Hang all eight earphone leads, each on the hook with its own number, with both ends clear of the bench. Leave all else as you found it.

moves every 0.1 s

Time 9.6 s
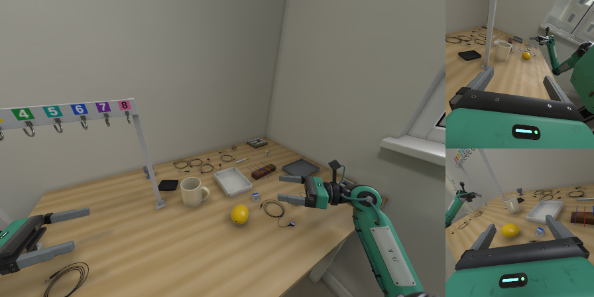C529 R550595344407515534537514592110e619650261 L415590303587514547549483415110e358622194 E480528

R500499499 L500499499
E510501
E536505
E567509
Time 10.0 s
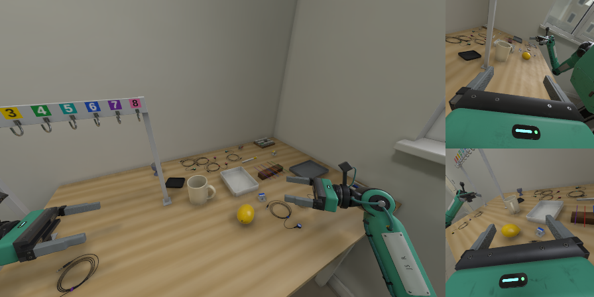C529 R555594342409515539541514590110e621649256 L418590307589514543545483412110e357622200 E483528

E589512
E593512
E573509
hold
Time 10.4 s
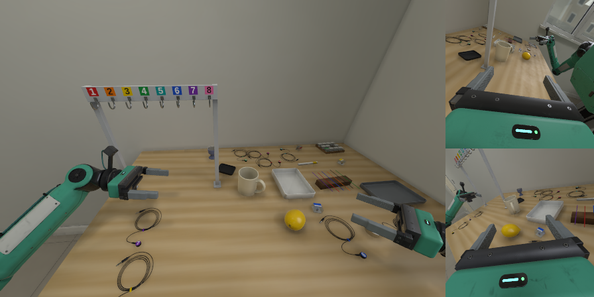C532 R597593312431515571572514568110e624648208 L457588333599514506508483402110e359620258 E506531

hold
hold
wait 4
R500499499
R500496499e500497500 L500496499e501497501
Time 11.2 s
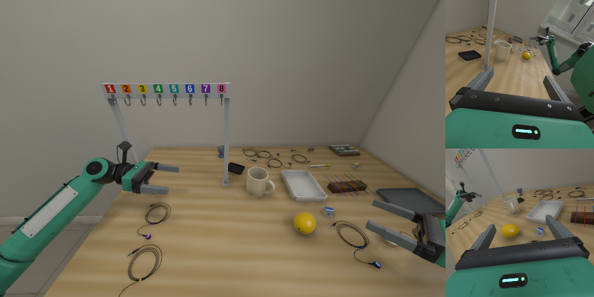C532 R600593309434515573575514565110e624648203 L462588335599514502504483402110e360620264 E508531

R500492499e500493500 L500492499e501493501
R500488499e500489500 L500488499e500489500
R500485499e500485500 L500485499e500485500
R500481499e500482500 L500481499e500482500
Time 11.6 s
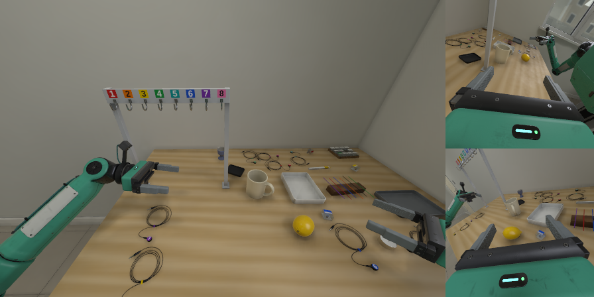C533 R600593309434515573575514565110e624648203 L462588335599514502504483402110e360620264 E508531

R500478499e501479501 L500477499e500479501
R500475499e503478502 L500474499e500478502
R500474499e504477502 L500474499e500478503
R500477499e501479501 L500478499e500480501
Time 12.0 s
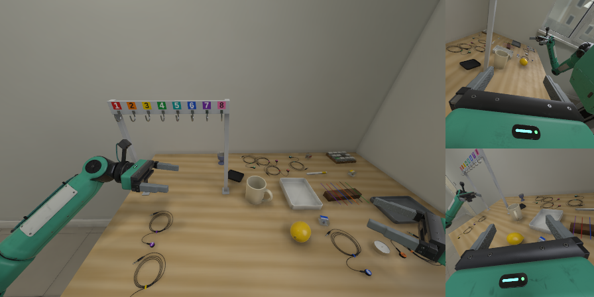C532 R600591309434515573575514565110e625647203 L462587335599514502504483402110e360620264 E508531

R500478499e500480501 L500479499e500480501
R500478499e500479501 L500478499e500479501
R500479499e500479500 L500478499e500480501
R500481499e499480499 L500479499e501480500
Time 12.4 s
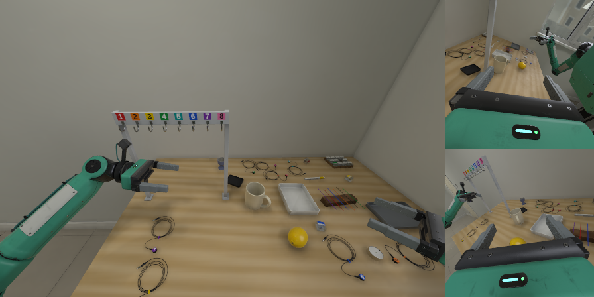C532 R600591309434515573575514565110e625647204 L462586335599514502504483402110e360619265 E508531

R500479499e499480500 L500479499e501480500
R500478499e500479501 L500478499e500479500
R500478499e500479500 L500478499e500479500
R500478499e501478500 L500478499e500479500
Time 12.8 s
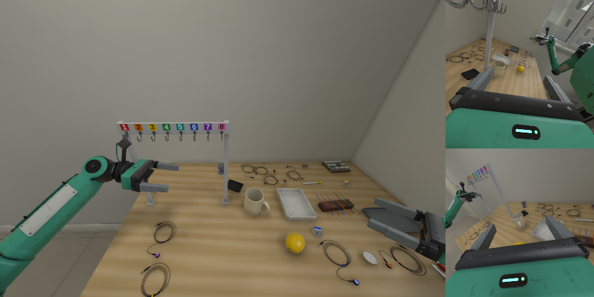C532 R600591309434515573575514565110e625646203 L462587335599514502504483402110e360618264 E508531

R500479499e500479500 L500479499e500480500
R500478499e501479501 L500478499e500479501
R500478499e500480501 L500478499e500480501
R500479499e500480500 L500479498e501480500
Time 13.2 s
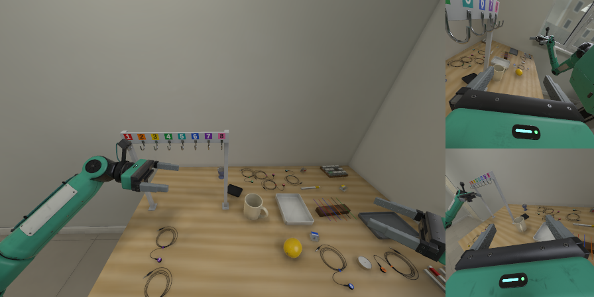C532 R600591309434515573575514565110e625647204 L462586335599514502504483402110e360619265 E508531

R500480499e499480499 L500480498e501481500
R500479498e500480500 L500479499e500480500
R500477499e501479501 L500477499e500479501
R500479499e500479500 L500479499e500480500
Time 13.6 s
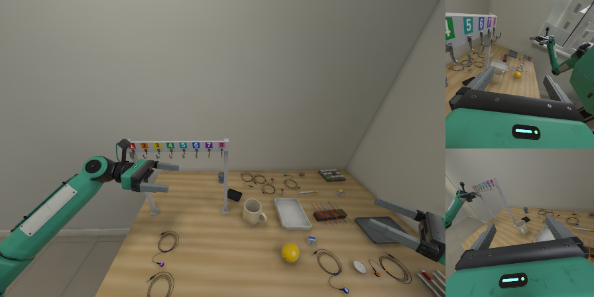C532 R600591309434515573575514565110e625647204 L462586335599514502504483402110e360619264 E508531

R500480499e499480500 L500480499e501480500
R500478499e500479501 L499477499e500479501
R500477499e501479501 L499477499e500479501
R500479499e500479500 L500479499e500480501
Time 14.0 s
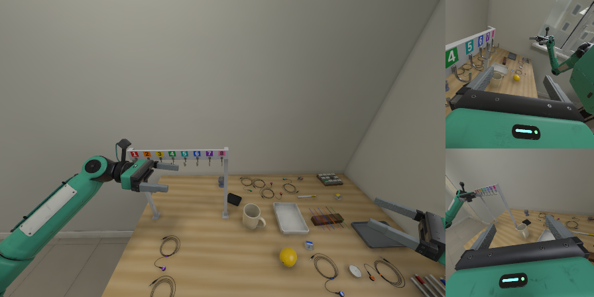C532 R600591309434515573575514565110e625647204 L462586335599514502504483402110e360619264 E508531

R500479498e500480500 L500480499e501480500
R500479498e500480500 L500479499e500480500
R500479499e500480500 L500479498e500480501
R500479499e500479501 L500478498e501480501
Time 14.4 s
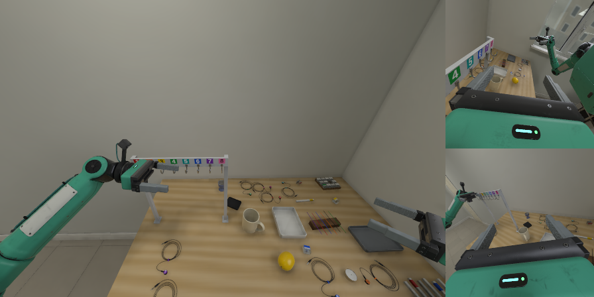C532 R600591308434515573575514565110e625647203 L462587335599514502504483402110e360620264 E508531

R500479499e500479500 L500479499e501480501
R500481499e499480499 L500481499e501480500
R500485499e496482498 L500485499e501482498
R500488499e497486499 L500488499e501486499
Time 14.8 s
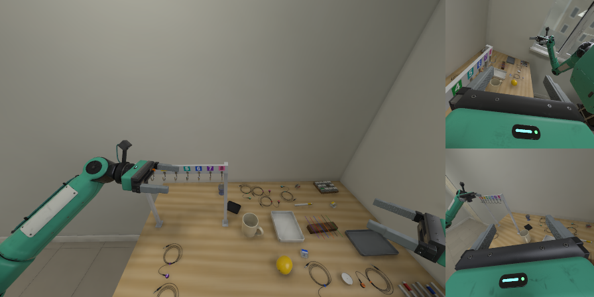C532 R600592309434515573575514565110e624647203 L462588335599514502504483402110e360619264 E508531

R500492498e499492500 L500492499e501492500
R500496499
hold
hold
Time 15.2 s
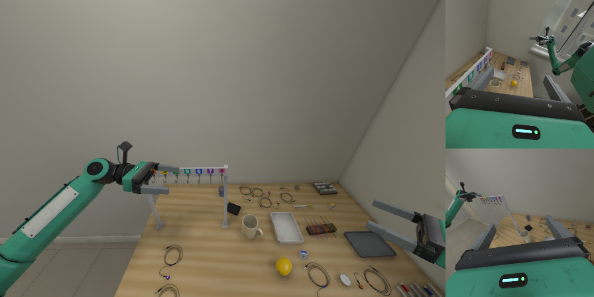C532 R600593309434515573575514565110e623648203 L462589335599514502504483402110e361620264 E508531

hold
hold
B493502503
B479506508
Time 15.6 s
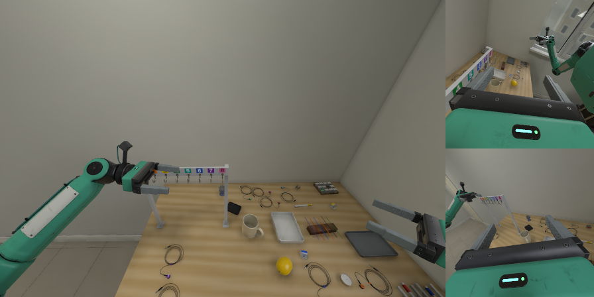C533 R600593308434515573575515565110e623648202 L462589334599514502504483402110e360620263 E508531

B465510513
B453513517
R496496493 B448514519
B448514519
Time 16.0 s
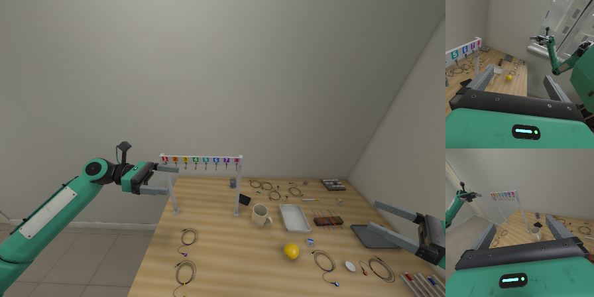C532 R600592308434515573575514565110e625648205 L462588334599514502504483401110e362620268 E508531

L501500502 B454513517
B464510513
B478506508
hold
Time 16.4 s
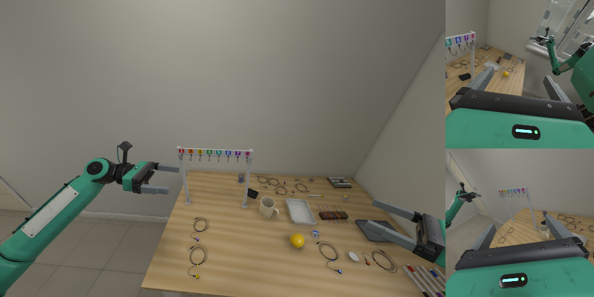C532 R600593309434515573575514565110e625648205 L462588336599514502504483401110e362621266 E508531

hold
hold
hold
hold
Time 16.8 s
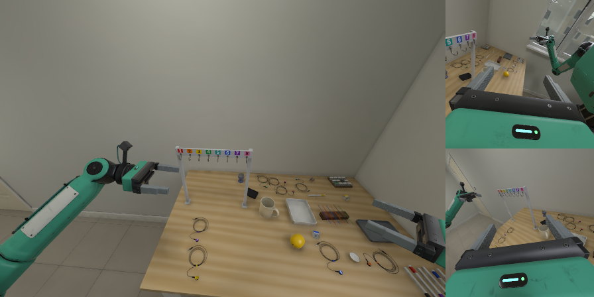C533 R600593308434515573575514565110e623648202 L462588335599514502504483402110e360620263 E508531

hold
hold
hold
hold
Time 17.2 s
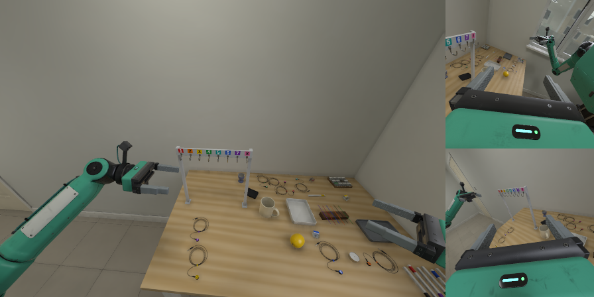C533 R600593309434515573575514565110e623648203 L462588335599514502504483402110e360620263 E508531

hold
E495502
E474509
E443519
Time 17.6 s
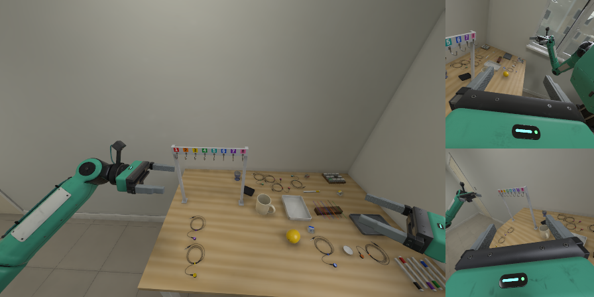C534 R595592314430515569571514569110e624647210 L455588332599514507510483402110e358620256 E505533

E411529
E392536
E391536
E410530
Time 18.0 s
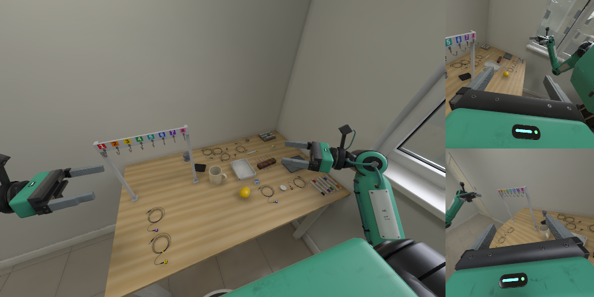C542 R548589345407515533535514593110e619644263 L413584303586514548550483415110e358616192 E479541

E443519
hold
hold
hold
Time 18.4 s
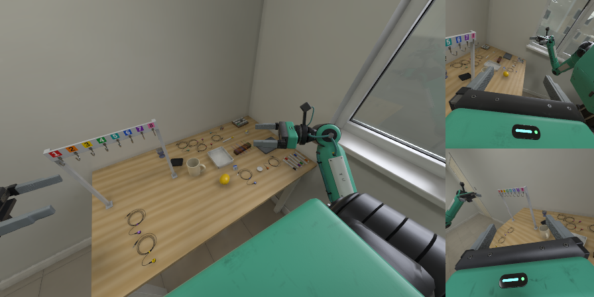C545 R530587351403515520522514597110e612642280 L403583289579514560562483423110e364615172 E471544

hold
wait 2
R498503503498501499460
R494507508496501497460
R488514514492502495460
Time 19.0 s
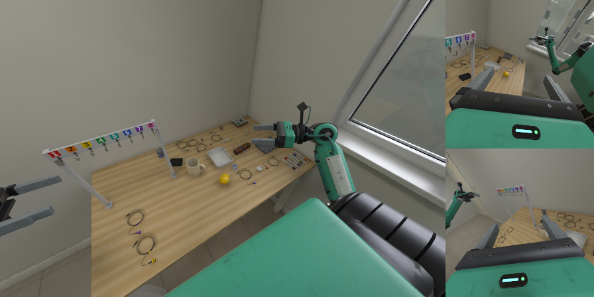C545 R529589353404518520523517596084e613641281 L403583289579514560562483423110e364615172 E471544

R483519520489504493460
R481522525487506491460
R480523526487506491479
R480523526487507491500
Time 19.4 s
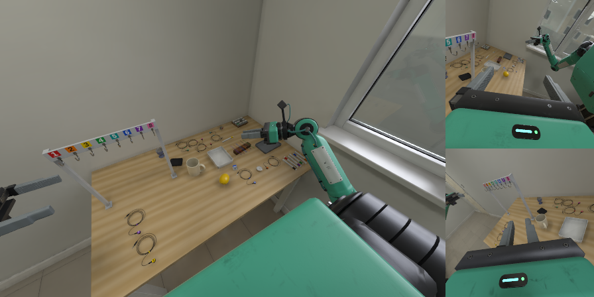C545 R520598363408533521532530590024e616634292 L403583289578514560562483423110e364615172 E471544

R480524526487507491500
R480523525488508491500
R480523526488509491500
R480522526488509491500
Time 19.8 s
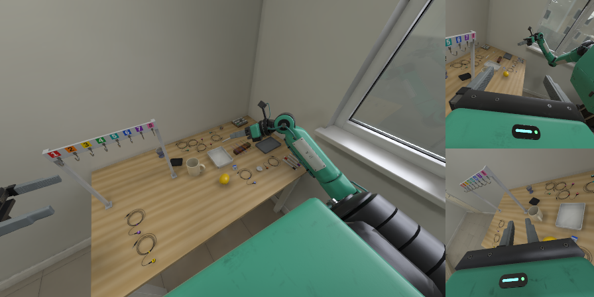C545 R511609374416549523546541579024e614628306 L403583289578514560562483423110e364615172 E471544

R481522526489509492500
R480523526489510492500
R481523524490511491500
R487524518491511491500
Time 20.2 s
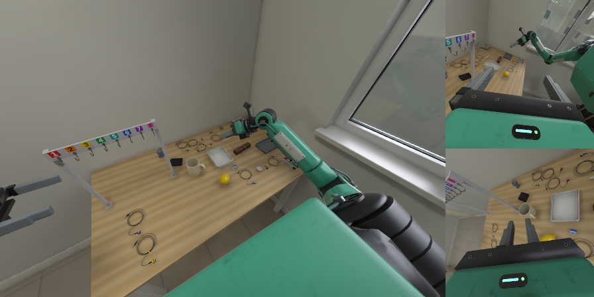C545 R502620385427563525562546564024e605626318 L403583289578514560562483423110e364615171 E471544

R494526511491511491500
R504528501492511490500
R514530493493511489500e500504496
R522532491494512489500
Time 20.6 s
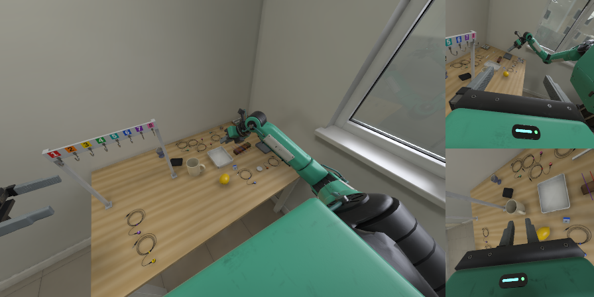C545 R503632387442577527578543546024e601627320 L403583289579514560562483423110e365615171 E471544

R526532494495512490500
R531532498495513490500
R534532501495513491500
R535531501496513491500
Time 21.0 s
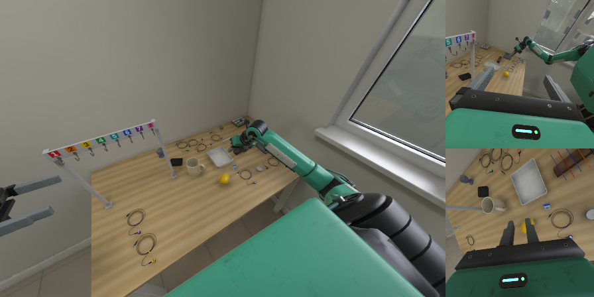C545 R515647386459586530590533528024e607627315 L403583289579514560562483423110e364615171 E471544

R535530501498513490500
R535530501499514490500
R534530501499514491500
R534530501499514491500
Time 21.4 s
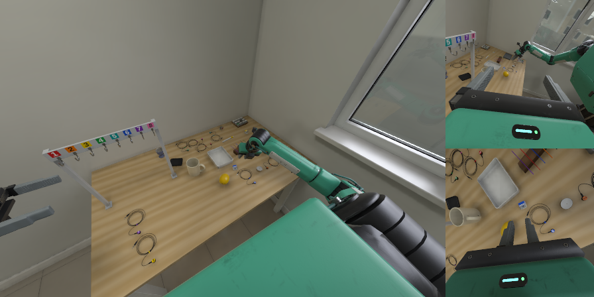C545 R529659387476591534597522510024e612627310 L403583289579514560562483423110e364615171 E471544

R533530501500514491500
R528531501500514492500
R523533501501514492500
R514532501501513492500
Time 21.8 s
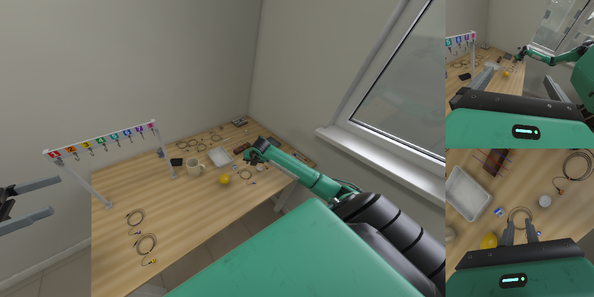C545 R543674388497593537599508487024e612629307 L403583289579514560562483423110e364615172 E471544

R508532499501512493500
R503523500502509495500e484515496
R501514499501505497500
R501506499
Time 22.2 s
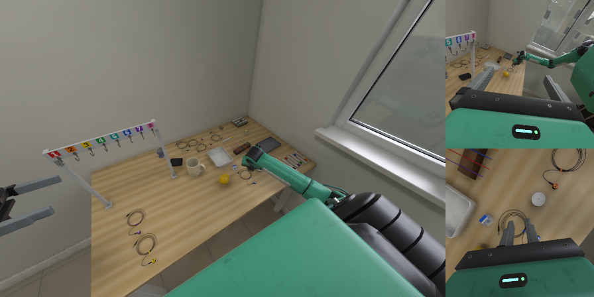C545 R545685388510592538596500473024e607635305 L403583289579514560562483423110e365615171 E471544

R501501499501501499500
hold
R500500499500500500500
hold
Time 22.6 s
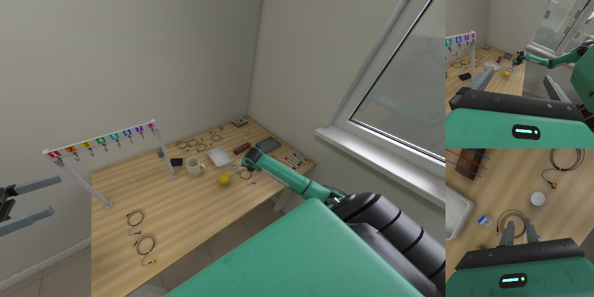C545 R545686388511592538596500473024e606635305 L403583289579514560562483423110e364615172 E471544

R502503496
R503507493e507495500
R504513491e510492502
R504516491e506496499
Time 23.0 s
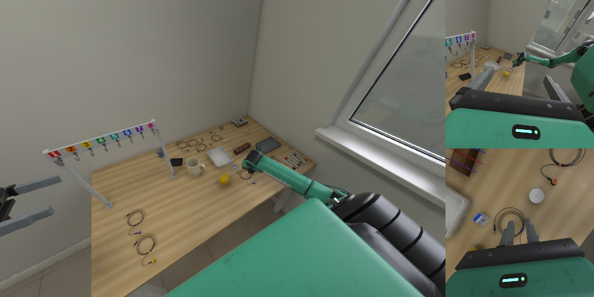C545 R546688387511592538596500473024e609633305 L403583289579514560562483423110e364615172 E471544

R502515494
R501510498
R500505499
hold
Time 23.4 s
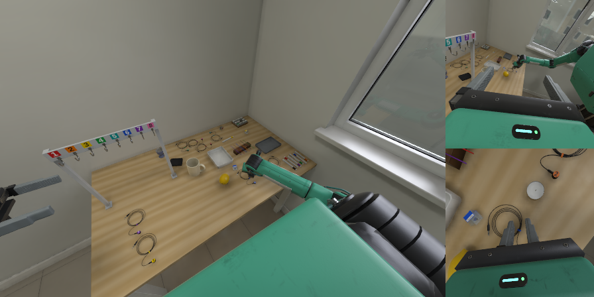C545 R546694385511592538596500473024e609634304 L403583289579514560562483423110e364615172 E471544

hold
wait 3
R501498499
hold
hold
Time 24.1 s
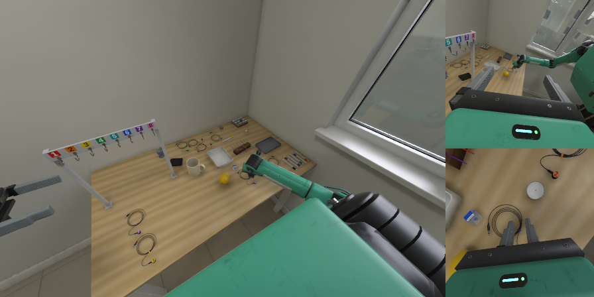C545 R546694385511592538596500473024e609634304 L403583289579514560562483423110e364615172 E471544

hold
R500502499
R500506499500500501500
R500509499
R500509499
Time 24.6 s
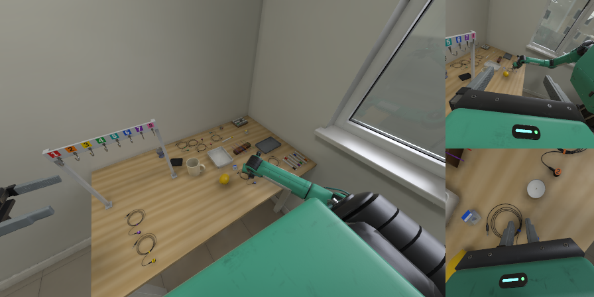C545 R546696384510592538596501473024e609634303 L403583289579514560562483423110e364615172 E471544

R500507499
R500504499
R501503499
R501503500
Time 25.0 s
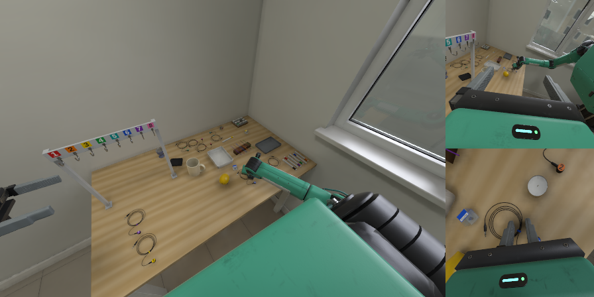C545 R546699384510592538596501473024e608635303 L403583289579514560562483423110e364615172 E471544

R501503500
R501504500
hold
hold
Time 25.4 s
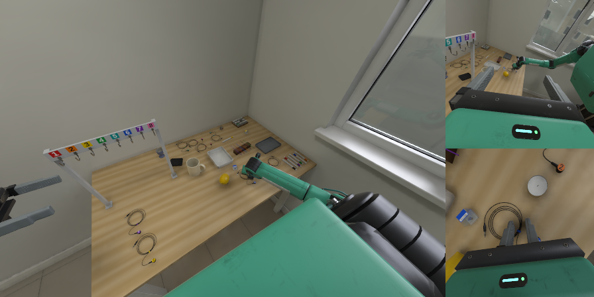C545 R546699385511592538596500473024e608635303 L403583289579514560562483423110e365615172 E471544

R501503500499500500476
hold
hold
hold
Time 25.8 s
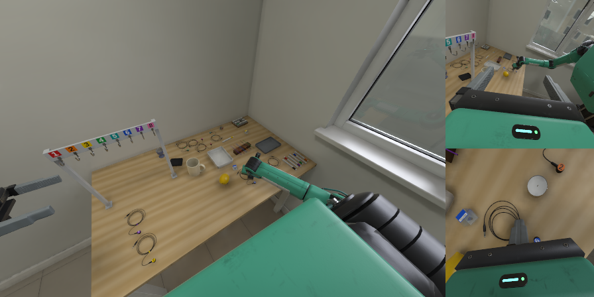C545 R546699385511592537596500473000e608635303 L403583289579514560562483423110e364615172 E471544

hold
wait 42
R501494500
R501486499
R501476500
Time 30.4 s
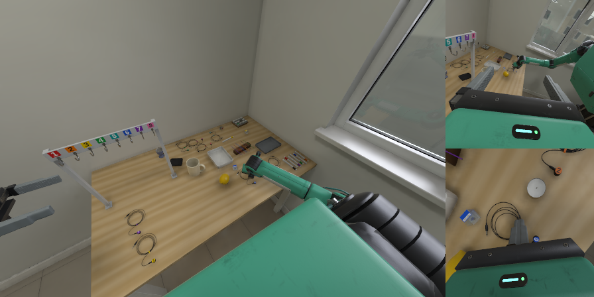C545 R546695384511592537596500473000e609634303 L403583289579514560562483423110e364615171 E471544

R500466499500498500500
R500458498499494499500
R501455498498490499500
R501452499497487498500
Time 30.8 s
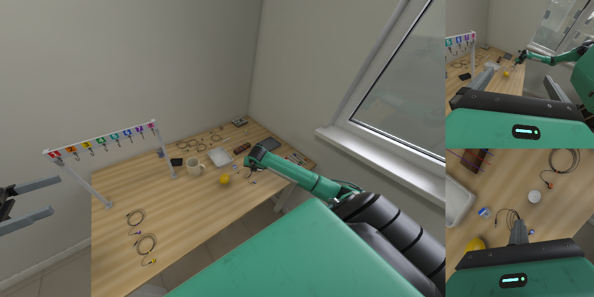C545 R546677384508593537599498483000e614628307 L403583289579514560562483423110e364615172 E471544

R501450499497485498500
R500450498497483498500
R500449498497483498500
R498451498497483498500
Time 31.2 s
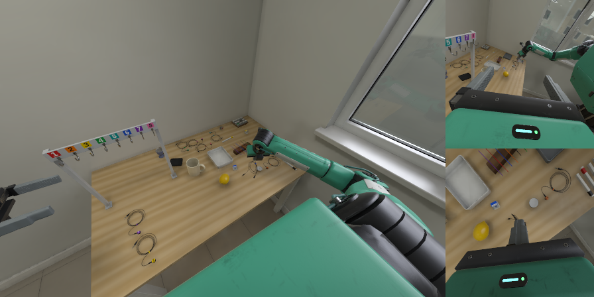C545 R545655384502594534599495509000e620615313 L403583289579514560562483423110e364615172 E471544

R494455497497483498500
R488458495498483498500
R482462493498483498500
R474468491498483498500
